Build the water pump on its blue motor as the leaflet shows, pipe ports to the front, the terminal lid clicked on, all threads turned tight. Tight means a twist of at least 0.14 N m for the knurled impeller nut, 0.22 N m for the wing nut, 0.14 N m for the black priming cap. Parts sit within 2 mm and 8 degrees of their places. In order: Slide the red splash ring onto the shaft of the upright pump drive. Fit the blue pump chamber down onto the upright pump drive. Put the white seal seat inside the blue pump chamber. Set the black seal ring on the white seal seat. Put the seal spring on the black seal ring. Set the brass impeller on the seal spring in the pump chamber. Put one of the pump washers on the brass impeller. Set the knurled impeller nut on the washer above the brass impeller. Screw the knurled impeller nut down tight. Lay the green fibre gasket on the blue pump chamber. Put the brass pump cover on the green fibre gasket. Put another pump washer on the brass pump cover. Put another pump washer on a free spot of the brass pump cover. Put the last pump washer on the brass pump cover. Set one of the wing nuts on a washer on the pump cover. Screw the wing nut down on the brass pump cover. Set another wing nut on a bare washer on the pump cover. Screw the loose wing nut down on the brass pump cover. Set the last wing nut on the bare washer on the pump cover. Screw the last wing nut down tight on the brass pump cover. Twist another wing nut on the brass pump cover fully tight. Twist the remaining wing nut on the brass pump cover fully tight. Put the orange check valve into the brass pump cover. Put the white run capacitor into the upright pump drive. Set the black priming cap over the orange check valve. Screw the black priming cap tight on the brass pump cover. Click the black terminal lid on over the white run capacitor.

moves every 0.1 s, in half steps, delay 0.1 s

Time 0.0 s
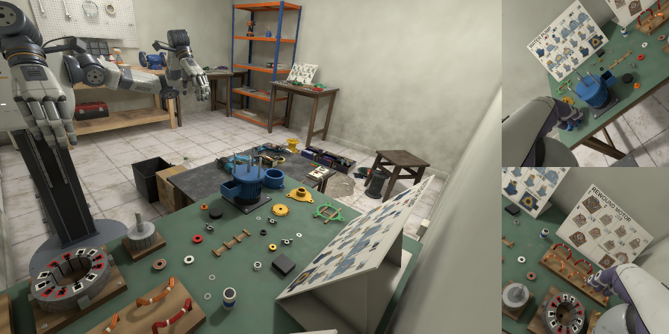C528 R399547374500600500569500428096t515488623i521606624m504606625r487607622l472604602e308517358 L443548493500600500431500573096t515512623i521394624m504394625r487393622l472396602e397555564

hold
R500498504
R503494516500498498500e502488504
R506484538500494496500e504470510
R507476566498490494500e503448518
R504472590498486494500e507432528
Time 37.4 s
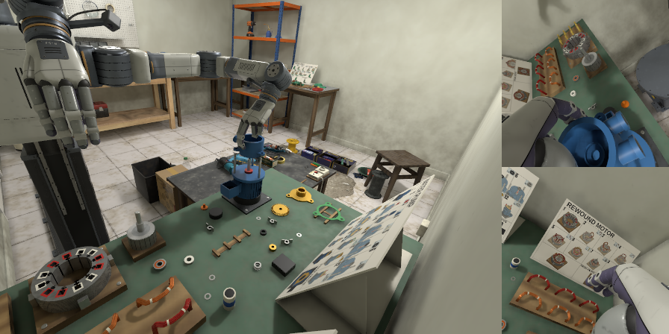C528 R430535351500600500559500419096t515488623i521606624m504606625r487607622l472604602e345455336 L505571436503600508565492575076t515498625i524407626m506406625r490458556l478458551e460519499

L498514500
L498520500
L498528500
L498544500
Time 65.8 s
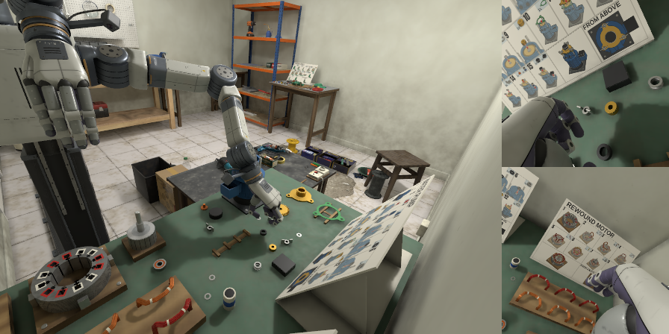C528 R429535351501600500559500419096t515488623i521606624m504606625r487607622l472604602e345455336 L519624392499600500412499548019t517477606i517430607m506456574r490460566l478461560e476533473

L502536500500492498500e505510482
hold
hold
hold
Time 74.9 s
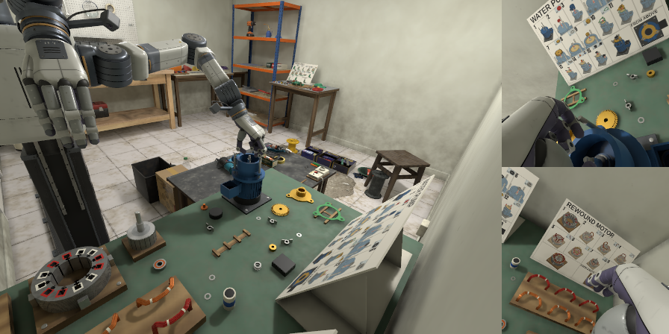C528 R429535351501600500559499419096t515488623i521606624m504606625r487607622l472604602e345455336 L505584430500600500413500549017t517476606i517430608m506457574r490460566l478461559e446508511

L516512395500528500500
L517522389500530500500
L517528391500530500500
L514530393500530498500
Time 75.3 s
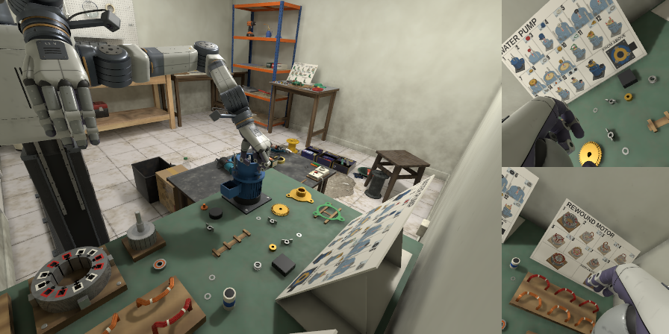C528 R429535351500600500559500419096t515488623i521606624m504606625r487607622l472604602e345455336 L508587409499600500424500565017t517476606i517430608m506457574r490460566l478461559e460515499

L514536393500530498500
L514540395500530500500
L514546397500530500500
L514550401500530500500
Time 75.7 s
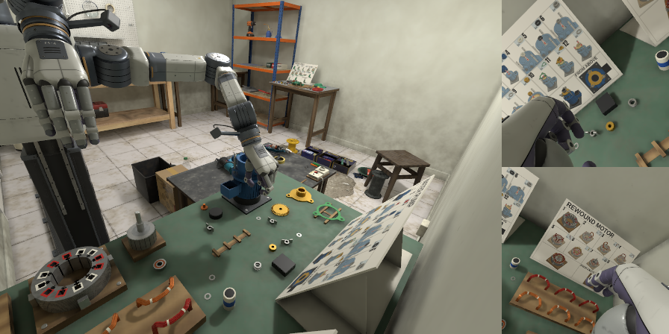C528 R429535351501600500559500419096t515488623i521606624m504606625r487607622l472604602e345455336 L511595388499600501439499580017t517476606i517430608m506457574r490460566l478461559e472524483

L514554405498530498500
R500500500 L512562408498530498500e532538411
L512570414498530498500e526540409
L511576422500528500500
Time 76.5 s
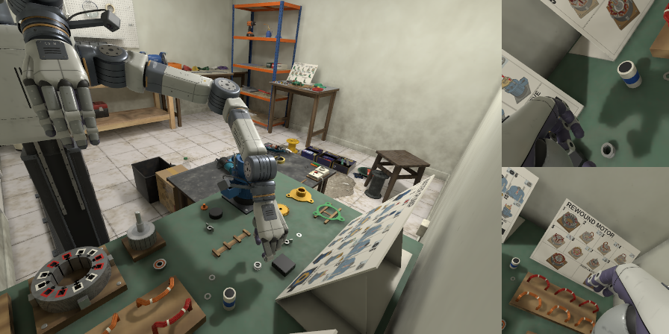C528 R429535351501600500559500419096t515488623i521606624m504606625r487607622l472604602e345455336 L515622360500600500473500596017t517476606i517430608m506457574r490460566l478461559e479542452

L502544496500508500500
L500524498500504500500
hold
hold
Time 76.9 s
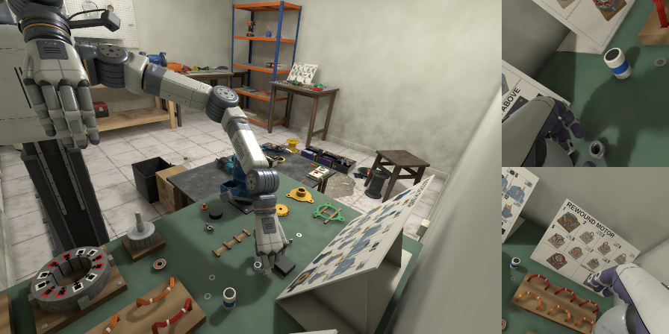C528 R429535351501600500559500419096t515488623i521606624m504606625r487607622l472604602e345455336 L515628359500600500477500597017t517476606i517430608m506457574r490460566l478461559e478545449

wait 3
L500500502
hold
hold
L492514500
L486526497
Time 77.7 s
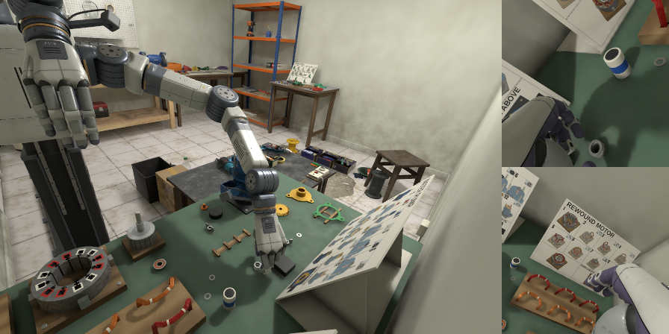C528 R429535351501600500559500419096t515488623i521606624m504606625r487607622l472604602e345455336 L515628359500600500476500597017t517476606i517430608m506457574r490460566l478461559e478545449

L486528497
L496518498
L500510500
hold
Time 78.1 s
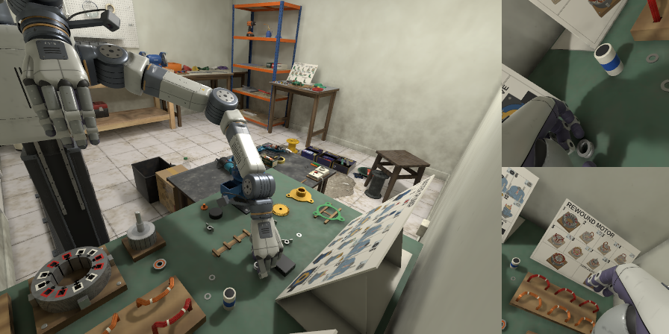C528 R429535351501600500559500419096t515488623i521606624m504606625r487607622l472604602e345455336 L513632359500600500476500597017t517476606i517430608m506457574r490460566l478461559e478547448

hold
Lt501496500i501505500
hold
Lt501496500
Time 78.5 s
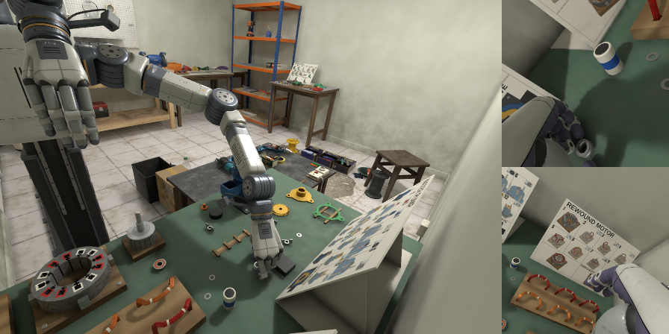C528 R429535351501600500559500419096t515488623i521606624m504606625r487607622l472604602e345455336 L513632359500600500476500597013t517473606i518434608m506457574r490460566l478461559e478547448

Li500505500
Lt500498500i500505500
hold
L500502500t500497500i501505500
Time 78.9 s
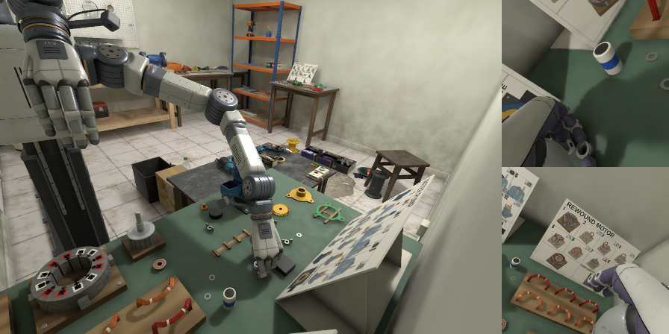C528 R429535351501600500559500419096t515488623i521606624m504606625r487607622l472604602e345455336 L513632359500600500476500597008t518471607i518438608m506457574r490460566l478461559e478547448

Lt500500499i500501499
Lt500498498i501503498m500500498r500500498l501499498
Lm500500497r500500497
Lt500496499i500504499m500500497l501500497
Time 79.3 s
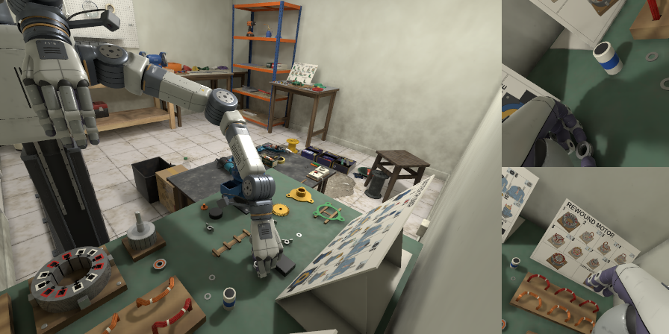C528 R429535351501600500559500419096t515488623i521606624m504606625r487607622l472604602e345455336 L513633359500600500476500597007t518470605i518439607m506456572r490460564l479460558e478547448

Lm500500497r500500497l500500498
Lm500500497r500500497l500500498
Lt500498499m500500497l500500498
Lm500500497r500500497l500499498
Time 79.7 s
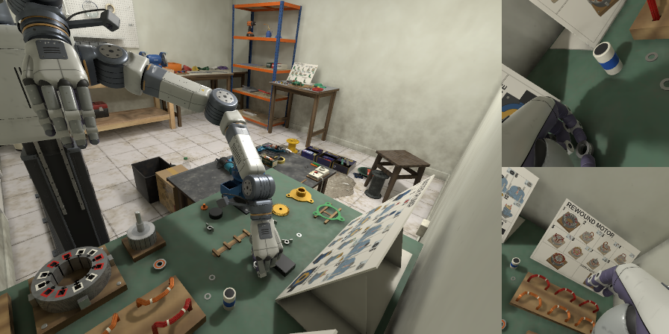C528 R429535351501600500559500419096t515488623i521606624m504606625r487607622l472604602e345455336 L513632359500600500476500597006t518469606i518439608m506456568r490460561l479460555e478547448

L500498500
L500482500m500500497r499499498l500499498
L500462502
L500436508500498500500
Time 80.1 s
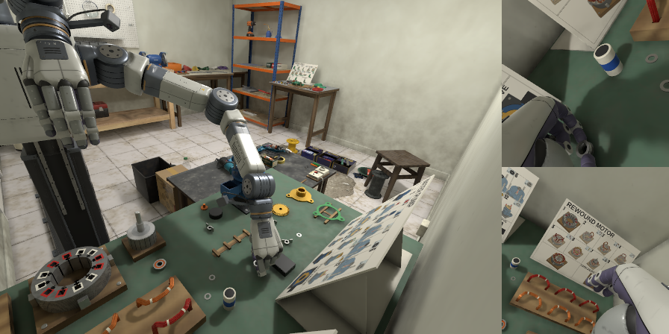C528 R429535351500600500559500419096t515488623i521606624m504606625r487607622l472604602e345455336 L513629359500600500477500597006t518468606i518439608m506456565r490459558l478459553e478546450

L499420520500496500500i501505498m500499499r500499499
L496408536500494500500
L494406552500494500500
L491410570500494500500
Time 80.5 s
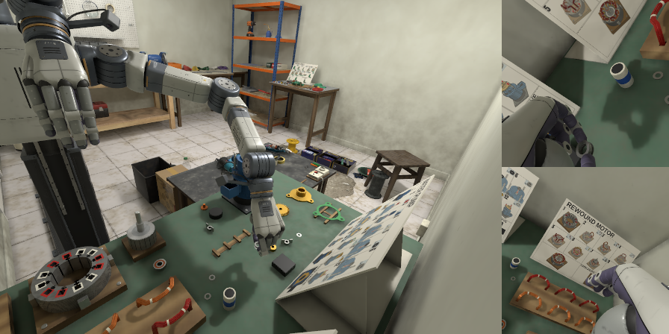C528 R429535351501600500559500419096t515488623i521606624m504606625r487607622l472604602e345455336 L512613365501600500473500596006t518468606i518439608m506456564r490458558l478459553e479537461

L491418580500494500500
L490428588500494502500
L490434592500494502500
L490442598500494502500
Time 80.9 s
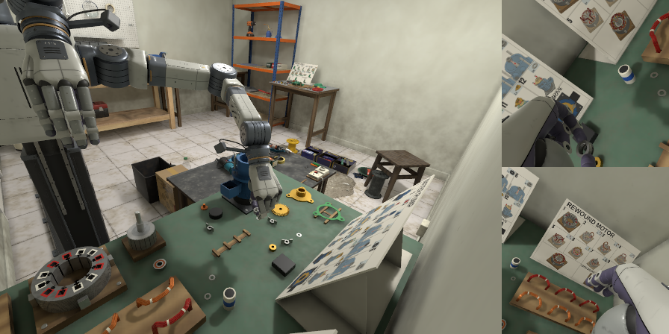C528 R429535351501600500559500419096t515488623i521606624m504606625r487607622l472604602e345455336 L510598382501600500469501595006t518468606i518439608m506455564r490458557l478459553e474527478

L488446604502494502500
L488452606502494502500
L488456606500494502500
L487462608500494500500e435456577
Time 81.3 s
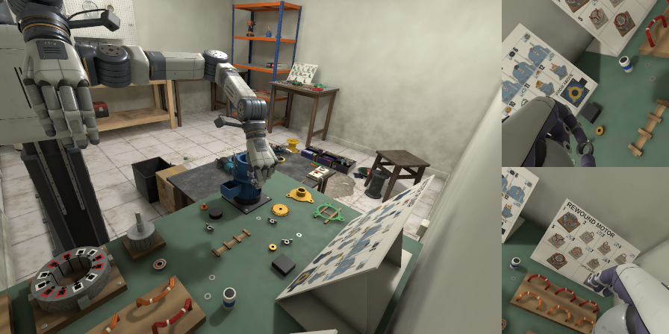C528 R429535351501600500559500419096t515488623i521606624m504606625r487607622l472604602e345455336 L508588402500600500465500594006t518468606i518439608m506455564r490458557l478459553e464517495

L487468610500494500500e429464573
L487472608500494502500
L490480604500494502500
L490488592500494502500
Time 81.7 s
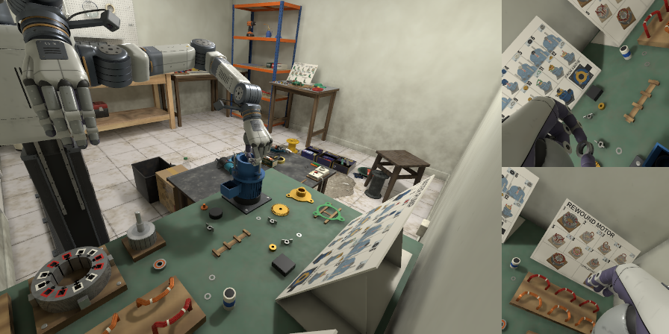C528 R429535351501600500559500419096t515488623i521606624m504606625r487607622l472604602e345455336 L506582423500600500461500592006t518468606i518439608m506455564r490458557l478459553e450510508

L491498578502494500500
L494512554
L499520532
L501518514
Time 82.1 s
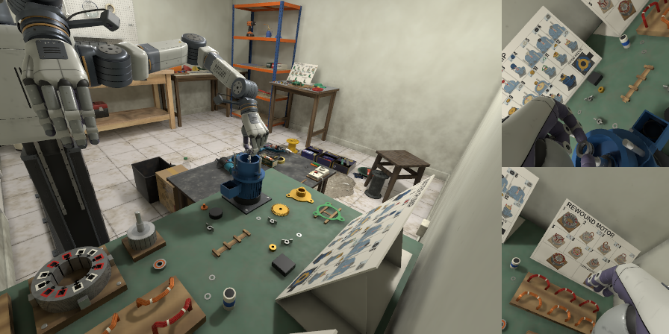C528 R429535351501600500559500419096t515488623i521606624m504606625r487607622l472604602e345455336 L504583435500600500459500591006t518468606i518439608m506455564r490458557l478459553e443508513

hold
hold
hold
hold
Lt499499500i501505497r500499500
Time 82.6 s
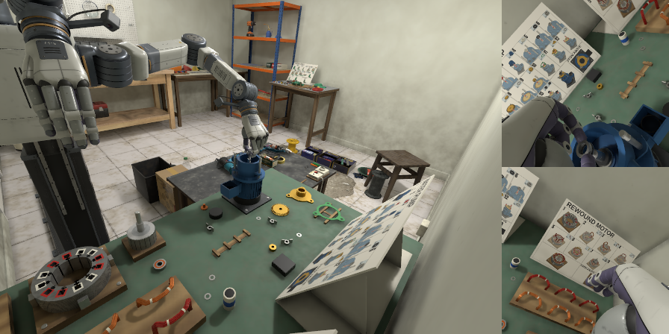C528 R429535351501600500559500419096t515488623i521606624m504606625r487607622l472604602e345455336 L504584436500600501459500591006t518468606i518439608m506455564r490458557l478459553e443508513

hold
L502500500
hold
L502504500
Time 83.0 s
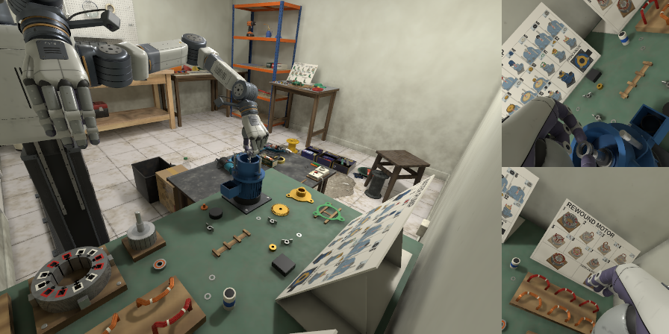C528 R429535351501600500559500419096t515488623i521606624m504606625r487607622l472604602e345455336 L505584436500600501459500591007t518469607i518439608m506455564r490458558l478459553e443508513

L500508500
L500510500
L500512500
L500514500
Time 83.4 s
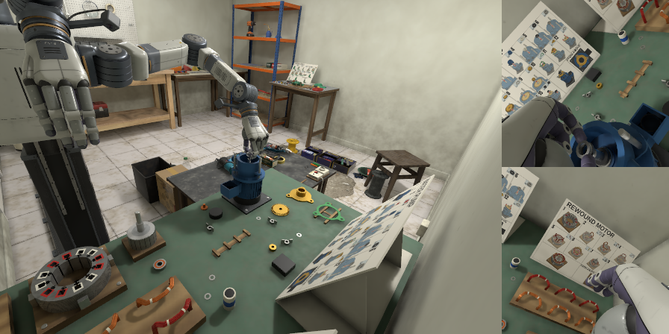C528 R429535351501600500559500419096t515488623i521606624m504606625r487607622l472604602e345455336 L505586436500600501459500591007t518469607i518439608m506455564r490458558l478459553e443508512

L500516500
L500516500
L500512500
hold
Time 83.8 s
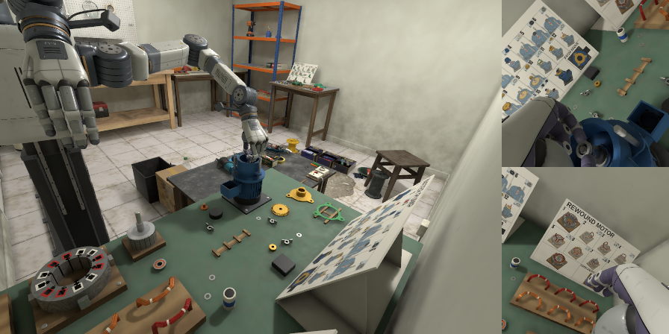C528 R429535351501600500559500419096t515488623i521606624m504606625r487607622l472604602e345455336 L505589436500600501459500591007t518469607i518439608m506455564r490458558l478459553e444508512

hold
hold
Lt500499500i501502499
Lt501500500i500501500
Lt500502500i500498500
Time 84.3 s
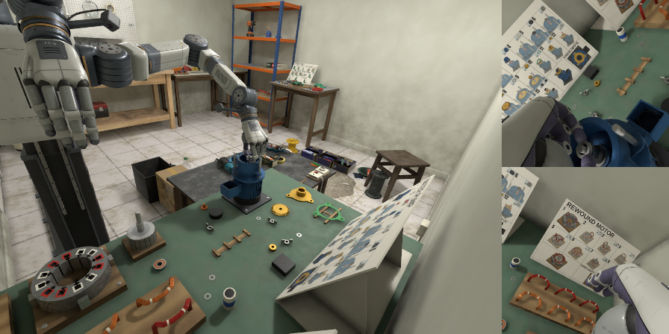C528 R429535351501600500559500419096t515488623i521606624m504606625r487607622l472604602e345455336 L505589436500600501459500591007t518469607i518439608m506455564r490458558l478459553e444508512

Lt499504500i499496500
Lt499507499i499492499m500501503r500500502l500500502
Lt499505500i499492500m500501506r500500503l500500503
Lm500501507r500500504l500501503
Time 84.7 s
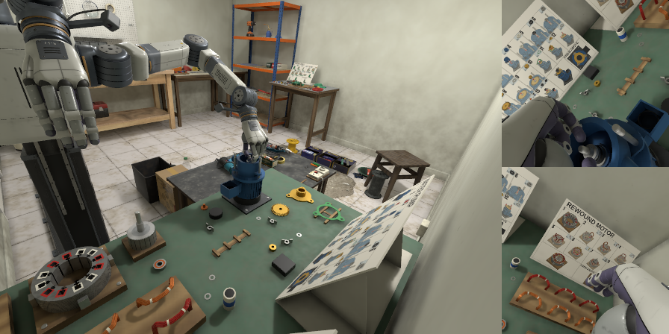C528 R429535351501600500559500419096t515488623i521606624m504606625r487607622l472604602e345455336 L505589436500600501459500591015t518475607i517433607m506456566r490458559l478459554e444508512

Li500499500m500500506r500502506l500500503
L500494500t500499500i500501500m500500504r500502504l500500502
L500486500m500500503r500502503l500500502
L500472500r500500502
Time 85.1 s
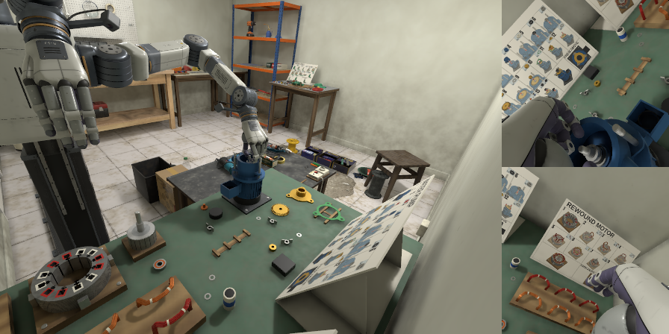C528 R429535351501600500559500419096t515488623i521606624m504606625r487607622l472604602e345455336 L505589436500600501459500591017t517476607i517430608m506457573r490460564l478459557e444508512

L500458500
L500448500l501500501
L500446500
L500458500l500501501
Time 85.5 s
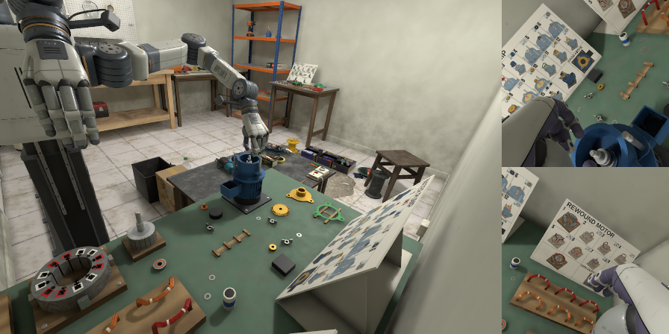C528 R429535351501600500559500419096t515488623i521606624m504606625r487607622l472604602e345455336 L505580436500600501459500591016t517475607i517431608m506457574r490460566l478460558e441507513

L500478500l500501501
L500494500
hold
hold
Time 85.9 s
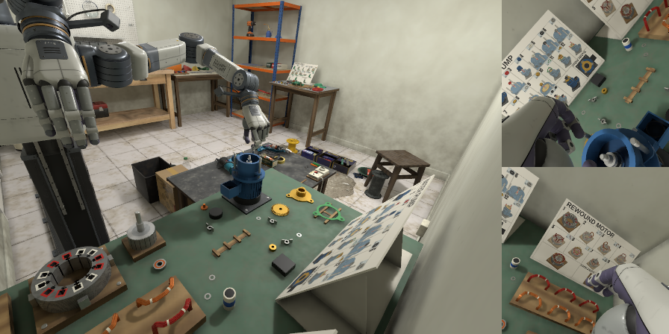C528 R429535351501600500559500419096t515488623i521606624m504606625r487607622l472604602e345455336 L505576436500600501459500591016t517475607i517431608m506457574r490460566l478461559e441506514

Lt500501501i500499502m500500501
Lt500506509i500492511m499499512
Lt500519516i501478517m498485535
Lt500529515i503469513m499463546
Lt498530507i506474505m501442537
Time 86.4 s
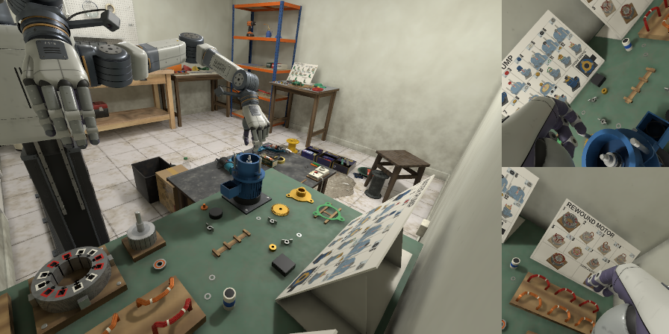C528 R429535351501600500559500419096t515488623i521606624m504606625r487607622l472604602e345455336 L505576436500600501459500591051t518492622i518408625m505444609r490460566l478461559e441506514

Lt499519501i506487500m502457518
Lt498508499i504496499m501473502
Lt499503500m500489499
hold
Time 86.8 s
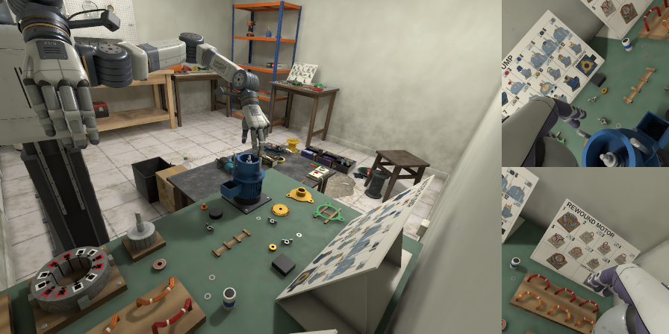C528 R429535351501600500559500419096t515488623i521606624m504606625r487607622l472604602e345455336 L505576436500600501459500591096t515511623i523397625m506397626r490460566l478461559e441506514

hold
L500498498500496500500t500499501i500499500m500500499
L501492482500480500500t500491502i500508500m500511500
L501486466500460500500t500488501e510476488
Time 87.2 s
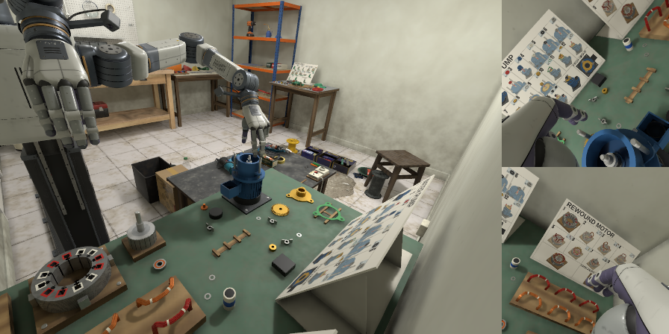C528 R429535351501600500559500419096t515488623i521606624m504606625r487607622l472604602e345455336 L505576435500600501454500589096t515510623i523400626m506397625r490460566l478461559e441505513

L504492450500448500500t500496501i500499499m500501500
L508502444500444500500t500493501i500498500m500501500r500500498l501500498
L514514441498442500500t500501500i500502500m500503500r500501500l501500500e549518468
L524522441498436500500t500501499i500504500m500505500e560546464
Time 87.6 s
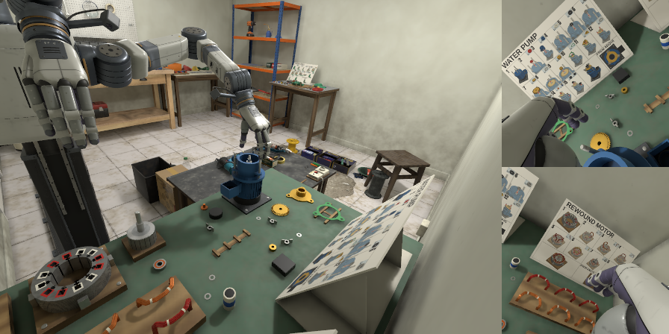C528 R429535351501600500559500419096t515488623i521606624m504606625r487607622l472604602e345455336 L506576425499600501426499567082t515500626i523404626m506403625r490460565l479461558e447503508

L534530447498430498500t500502499i500503500m500503500r500500501l500500501e568554453
L540538454500428498500t500498500
L544546464500426498500m500502500r500499499
L547550474500428500500t500497500m500501500r499500500
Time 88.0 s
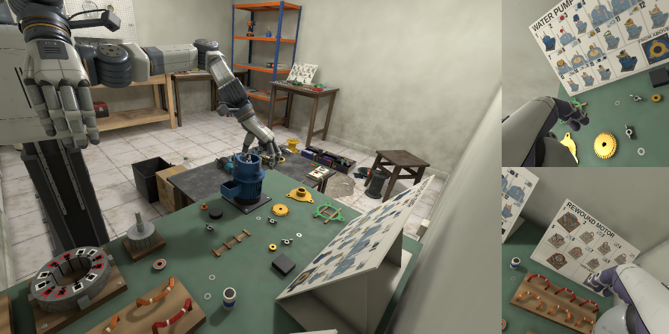C528 R429535351501600500559500419096t515488623i521606624m504606625r487607622l472604602e345455336 L513582415500600500403500526080t515501625i523406626m506406625r490460566l479461559e461514498

L549554488500428500500m500502500
L548556498502428500500m500499500
L546558504502428500500t500498500m500502500r500500499
L544558508502430500500t500502500i500498500m500499500r501500500
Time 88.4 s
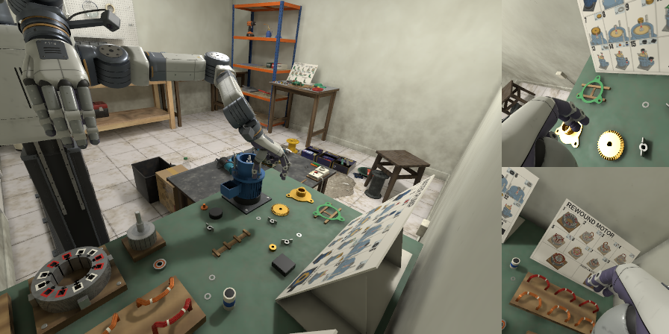C528 R429535351501600500559499419096t515488623i521606624m504606625r487607622l472604602e345455336 L523593414500600499402499478077t515499625i523407626m506407626r490460566l479461559e471523485

L542560512502430498500t500497500i500501500m500502500r501500499
L539562514502430498500t500494500i500503500m500503500r500500497l500500497
L535562515500430500500i500503500l501500497
L533564515500428500500t500503500i500499500m500498500r500500501l500500501e519544429
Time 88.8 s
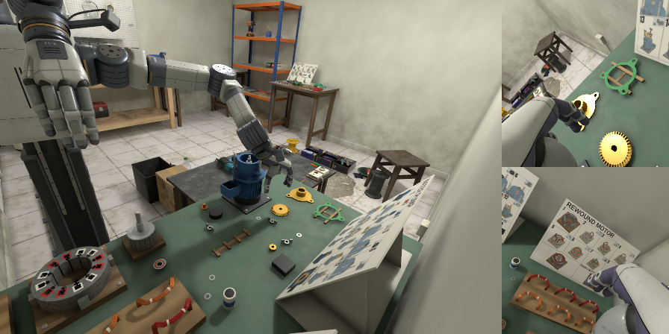C528 R429535351501600500559500419096t515488623i521606624m504606625r487607622l472604602e345455336 L530605416500600500423500436070t515494625i523408626m506410626r490460563l479461557e476533472

L527566515500428500500r500500502l500500502e515540429
L522568511502430498500
L512562508502440498500r500500501l500500501
L506554504502456500500
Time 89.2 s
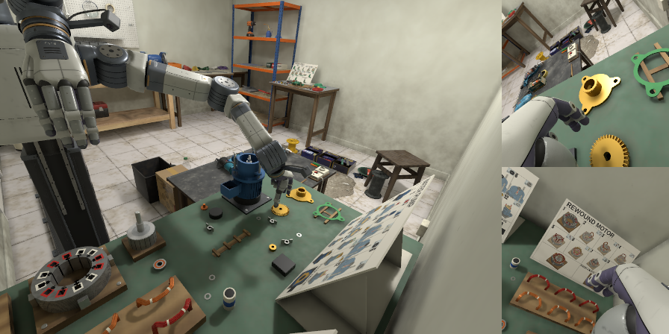C528 R429535351501600500559500419096t515488623i521606624m504606625r487607622l472604602e345455336 L535618419500600500460500408078t515499625i523406626m506407625r490460565l478461559e478541458

L502538502500474500500
L500518500500488500500
L500504500
hold
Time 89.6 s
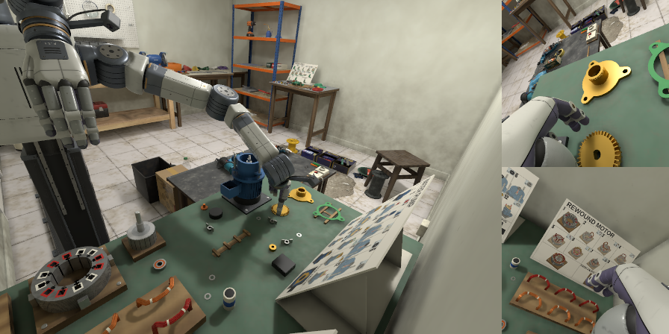C528 R429535351501600500559500419096t515488623i521606624m504606625r487607622l472604602e345455336 L535623419500600500472500404078t515500625i523406626m506407625r490460566l478461560e478545453

hold
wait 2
L502514500
L502526500
L500530500
